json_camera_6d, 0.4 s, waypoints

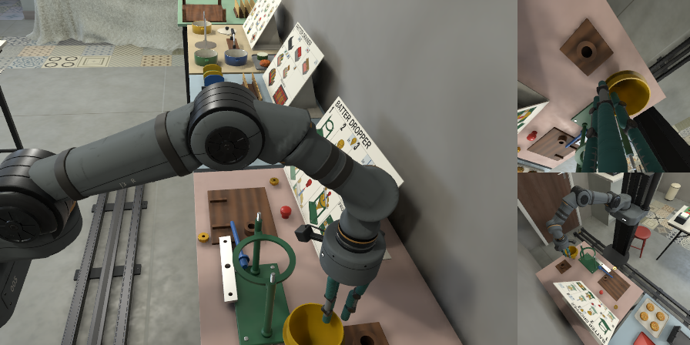R 146 265 760, -5 80 60, 18 60 -78, 27. Base. Camera 1541, 5 -80 -60
{"arm": {"position": [0.146, 0.265, 0.760], "rotation": [0.983, -0.067, 0.173, 0.178, 0.601, -0.779], "gripper": 0.027}, "base": [0.000, 0.000, 0.000]}

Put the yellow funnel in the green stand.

{"arm": {"position": [0.146, 0.275, 0.767], "rotation": [0.983, -0.070, 0.171, 0.178, 0.599, -0.780], "gripper": 0.027}, "base": [0.000, 0.000, 0.000]}
